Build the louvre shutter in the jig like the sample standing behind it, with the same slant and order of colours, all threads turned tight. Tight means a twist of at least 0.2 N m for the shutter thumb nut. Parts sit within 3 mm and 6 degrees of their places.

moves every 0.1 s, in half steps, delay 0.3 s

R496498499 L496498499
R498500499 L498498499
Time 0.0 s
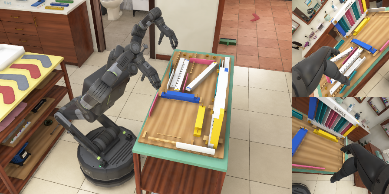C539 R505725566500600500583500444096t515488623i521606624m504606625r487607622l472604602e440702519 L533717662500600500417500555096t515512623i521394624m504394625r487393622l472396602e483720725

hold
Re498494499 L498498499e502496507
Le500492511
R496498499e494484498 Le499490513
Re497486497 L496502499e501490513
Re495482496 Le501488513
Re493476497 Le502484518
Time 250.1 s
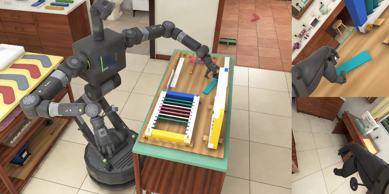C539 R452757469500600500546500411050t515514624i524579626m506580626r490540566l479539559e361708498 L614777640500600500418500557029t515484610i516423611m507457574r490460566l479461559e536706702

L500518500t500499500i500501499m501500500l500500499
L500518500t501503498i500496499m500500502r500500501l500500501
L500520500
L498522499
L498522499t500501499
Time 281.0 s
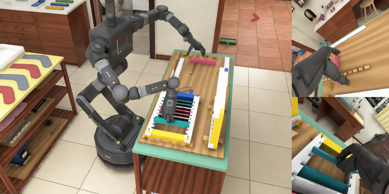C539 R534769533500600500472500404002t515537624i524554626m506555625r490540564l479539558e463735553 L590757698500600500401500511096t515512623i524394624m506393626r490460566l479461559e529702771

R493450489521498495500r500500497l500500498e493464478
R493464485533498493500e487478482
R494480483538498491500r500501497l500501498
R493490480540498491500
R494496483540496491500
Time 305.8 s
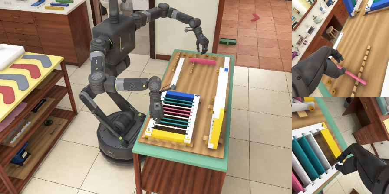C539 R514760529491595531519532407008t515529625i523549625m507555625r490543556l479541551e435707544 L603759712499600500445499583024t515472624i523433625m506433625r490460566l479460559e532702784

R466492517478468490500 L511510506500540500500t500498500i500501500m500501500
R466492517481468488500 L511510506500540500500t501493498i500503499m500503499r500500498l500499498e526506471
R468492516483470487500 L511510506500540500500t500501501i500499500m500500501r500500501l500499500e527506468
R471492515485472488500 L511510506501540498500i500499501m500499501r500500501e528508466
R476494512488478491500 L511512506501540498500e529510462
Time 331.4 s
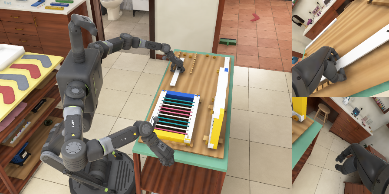C539 R521757450501600500590499457009t515529625i524551626m507555625r490543556l479541551e430704419 L556787684500600500404500527019t517477607i517431608m507456568r490460561l479460555e461716679

hold
hold
Lm500499498r499499498l500499498
hold
hold
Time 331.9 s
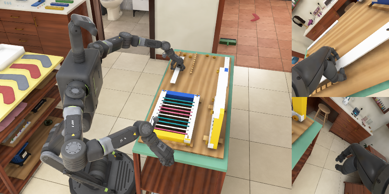C539 R521757450501600500590499457009t515529625i524551626m507555625r490543556l479541551e430704419 L556783684500600500404500527018t517477607i517431608m507456564r490459558l479459552e460714680

Lr500498499
hold
L499496497e502492501
hold
hold
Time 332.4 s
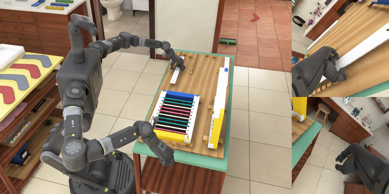C539 R521757450501600500590499457009t515529625i524551626m507555625r490543556l479541551e430704419 L556783684500600500404500527019t517477607i517431608m507455563r490458556l478458551e460714680

hold
L498478499
L498460499
L500444500
L498440495
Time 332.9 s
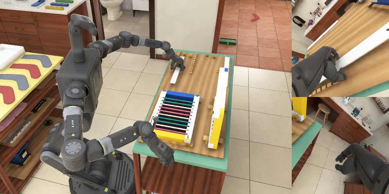C539 R521757450501600500590499457009t515529625i524551626m507555625r490543556l479541551e430704419 L556783684500600500404500527019t517477607i517431608m507455563r490457555l478458551e461713680

L501438481
L501442458
L504460427502500501500
L506478400
L508488383503502499500e513488494
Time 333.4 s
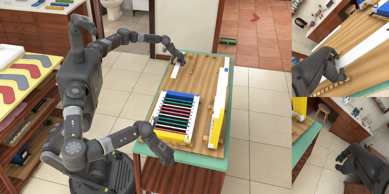C539 R521757450501600500590499457009t515529625i524551626m507555625r490543556l479541551e430704419 L556770681500600500404500527019t517477607i517431608m507455563r490457555l478458551e458708682

L509490381e523488490
L509490381503500499500
L508492383
L509492381
L508494383501500498500
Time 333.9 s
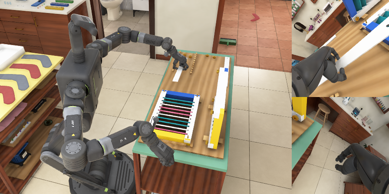C539 R521757450501600500590499457009t515529625i524551626m507555625r490543556l479541551e430704419 L558765656501600502404500528019t517477607i517431608m507455563r490457555l478458551e460705682

L508496383503500499500
L508496383e552498458
L507498385e557498451
L508500383503502499500
L507504385
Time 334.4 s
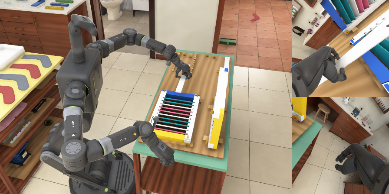C539 R521757450501600500590499457009t515529625i524551626m507555625r490543556l479541551e430704419 L561764627501600504404500528019t517477607i517431608m507455563r490457555l478458551e470706675

L507502385503500499500
L508504383e555506427
L506506383501500498500e553504422
L507506385
L506506387503500499500
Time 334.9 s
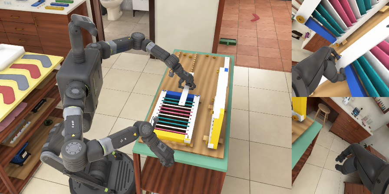C539 R521757450501600500590499457009t515529625i524551626m507555625r490543556l479541551e430704419 L563765598501600505404500528019t517477607i517431608m507455563r490457555l478458551e484707661

L507506385503500499500
L507508385e536508400
L507508391501500498500e529508402
L507506402503500497500e520504407
L504506422e515504422
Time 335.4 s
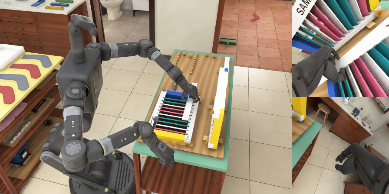C539 R521757450501600500590499457009t515529625i524551626m507555625r490543556l479541551e430704419 L566768568502600507404500528019t517477607i517431608m507455563r490457555l478458551e496709640

L502502449
L500500477
hold
hold
L499496502
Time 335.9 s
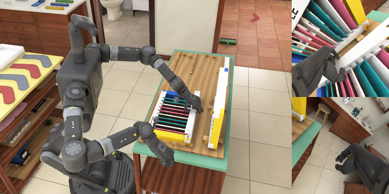C539 R521757449501600500590499457009t515529625i524551626m507555625r490543556l479541551e430704419 L567770548503600509404500528019t517477607i517431608m507455563r490457555l478458551e501710619

hold
hold
hold
hold
hold
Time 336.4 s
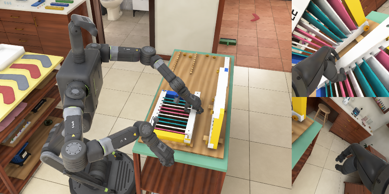C539 R521757450501600500590499457009t515529625i524551626m507555625r490543556l479541551e430704419 L567770548503600509404501528019t517477607i517431608m507455563r490457555l478458551e501710618

hold
L496498505
hold
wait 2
L499498502504500501500
L499500502505500504500
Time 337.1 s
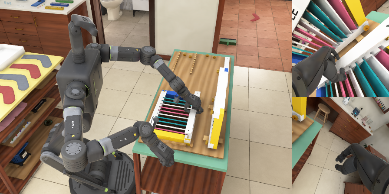C539 R521757450501600500590499457009t515529625i524551626m507555625r490543556l479541551e430704419 L567770548503600509404501528019t517477607i517431608m507455563r490457555l478458551e501710619

L499502502507500505500
L499504504507500503500
L499504502507500503500
L497502501507500503500
L497502501507500503500
L499502504507500503500
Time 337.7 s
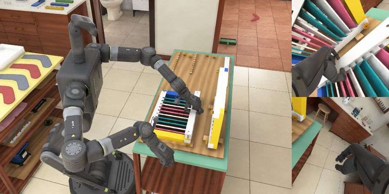C539 R521757450501600500590499457009t515529625i524551626m507555625r490543556l479541551e430704419 L567771549501599513404497528019t517477607i517431608m507455563r490457555l478458551e501710616

L499502502505502504500
L499502502505500504500
L497500501504500501500
hold
hold
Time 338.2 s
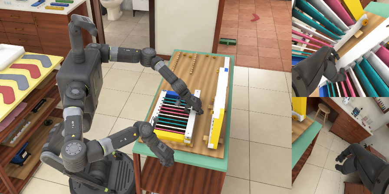C539 R521757450501600500590499457009t515529625i524551626m507555625r490543556l479541551e430704419 L567772549498598519404492528019t517477607i517431608m507455563r490457555l478458551e501710612

hold
hold
L499498502
hold
hold
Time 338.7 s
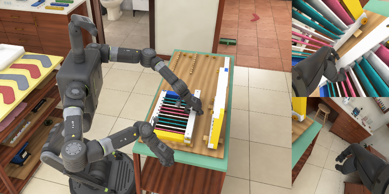C539 R521757450501600500590499457009t515529625i524551626m507555625r490543556l479541551e430704419 L567772549497598521404491528019t517477607i517431608m507455563r490457555l478458551e501710611

hold
L497500503
L497504503
L497506503
L499504502
L500502500
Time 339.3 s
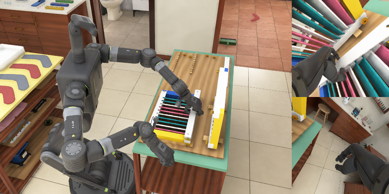C539 R521757450501600500590499457009t515529625i524551626m507555625r490543556l479541551e430704419 L567773549497598521404491528019t517477607i517431608m507455563r490457555l478458551e501710611

hold
L497500501
L494500504
hold
L499500504t498494498
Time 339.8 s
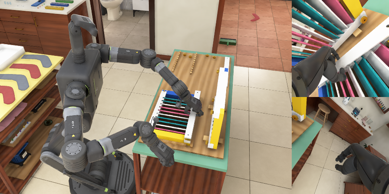C539 R521757450501600500590499457009t515529625i524551626m507555625r490543556l479541551e430704419 L567774549497598521404491528019t517477607i517431608m507455563r490457555l478458551e501711611

L502504501498500499500
L500506500
L497508501
L497508501
hold
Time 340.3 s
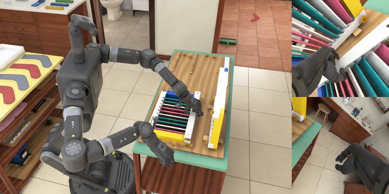C539 R521757450501600500590499457009t515529625i524551626m507555625r490543556l479541551e430704419 L567775549497598520404492528019t517477607i517431608m507455563r490457555l478458551e501711611

hold
hold
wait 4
L499504504497500501500
L499512504
L499514504497500501500
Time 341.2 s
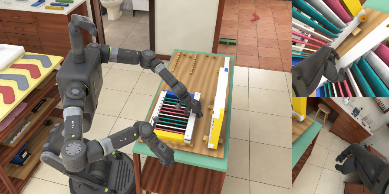C539 R521757450501600500590499457009t515529625i524551626m507555625r490543556l479541551e430704419 L567777549497598520404492528019t517477607i517431608m507455563r490457555l478458551e501713611

L499510502
hold
L497500501
hold
hold
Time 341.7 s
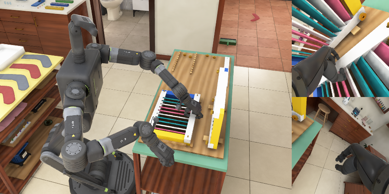C539 R521757450501600500590499457009t515529625i524551626m507555625r490543556l479541551e430704419 L567780549496598518404491528019t516477607i517431608m507455563r490457555l478458551e501714611

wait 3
Lt500497499i501504499
Lt501500500i500501500
Lt500501500i500499500
Lt500502500i500498500
Lt499503500i499497500
Lt499504500i499497500
Lt499506501i499493500m500501504r500502504l500501503
Lm500501506r500501503
Lt500502500m500500506r500502507l501502506
